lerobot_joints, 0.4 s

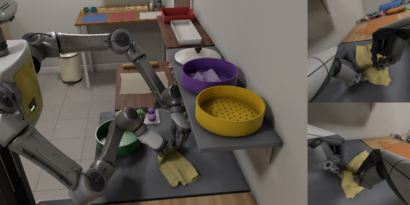R joints 40 21 -64 101 -2 -101 127, 636 -44 36, 35 22 -91, 64 -77 6, 0, tips 17 43 133, 18 58 135, 7 48 68, -11 47 60. L joints 87 30 -128 68 24 25 93, 688 -8 34, -23 -21 -95, -52 85 -6, 0, tips 17 -42 134, 18 -58 135, 7 -48 68, -11 -46 61. Torso joints 735. Base. Camera 524 -1027 919, 6 84 -54, 100 -9 -3
{"right_j1.pos": 39.8, "right_j2.pos": 20.6, "right_j3.pos": -64.4, "right_j4.pos": 101.5, "right_j5.pos": -2.0, "right_j6.pos": -101.4, "right_j7.pos": 127.1, "right_grip.pos": 0, "right_thumb_x.pos": 17.4, "right_thumb_y.pos": 42.9, "right_thumb_z.pos": 133.2, "right_index_x.pos": 18.1, "right_index_y.pos": 58.1, "right_index_z.pos": 134.5, "right_middle_x.pos": 7.3, "right_middle_y.pos": 48.2, "right_middle_z.pos": 67.7, "right_ring_x.pos": -10.6, "right_ring_y.pos": 46.5, "right_ring_z.pos": 60.5, "left_j1.pos": 86.8, "left_j2.pos": 29.5, "left_j3.pos": -128.5, "left_j4.pos": 68.4, "left_j5.pos": 23.6, "left_j6.pos": 25.3, "left_j7.pos": 93.2, "left_grip.pos": 0, "left_thumb_x.pos": 17.2, "left_thumb_y.pos": -42.3, "left_thumb_z.pos": 134.0, "left_index_x.pos": 17.6, "left_index_y.pos": -58.3, "left_index_z.pos": 135.2, "left_middle_x.pos": 7.0, "left_middle_y.pos": -48.1, "left_middle_z.pos": 67.9, "left_ring_x.pos": -10.7, "left_ring_y.pos": -46.2, "left_ring_z.pos": 60.7, "t1.pos": 735.5, "forward.pos": 0.0, "left.pos": 0.0, "turn_left.pos": 0.0}

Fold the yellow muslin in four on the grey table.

{"right_j1.pos": 38.9, "right_j2.pos": 20.1, "right_j3.pos": -62.6, "right_j4.pos": 100.4, "right_j5.pos": 0.1, "right_j6.pos": -99.6, "right_j7.pos": 127.4, "right_grip.pos": 0, "right_thumb_x.pos": 18.3, "right_thumb_y.pos": 53.5, "right_thumb_z.pos": 129.9, "right_index_x.pos": 19.8, "right_index_y.pos": 47.2, "right_index_z.pos": 130.4, "right_middle_x.pos": 7.2, "right_middle_y.pos": 47.6, "right_middle_z.pos": 68.1, "right_ring_x.pos": -10.6, "right_ring_y.pos": 46.6, "right_ring_z.pos": 60.5, "left_j1.pos": 87.9, "left_j2.pos": 26.2, "left_j3.pos": -133.2, "left_j4.pos": 64.2, "left_j5.pos": 24.1, "left_j6.pos": 28.7, "left_j7.pos": 96.6, "left_grip.pos": 0, "left_thumb_x.pos": 18.2, "left_thumb_y.pos": -56.3, "left_thumb_z.pos": 129.0, "left_index_x.pos": 19.9, "left_index_y.pos": -45.0, "left_index_z.pos": 130.1, "left_middle_x.pos": 7.0, "left_middle_y.pos": -48.3, "left_middle_z.pos": 68.0, "left_ring_x.pos": -10.7, "left_ring_y.pos": -45.5, "left_ring_z.pos": 60.8, "t1.pos": 735.5, "forward.pos": -0.1, "left.pos": 0.0, "turn_left.pos": 0.0}
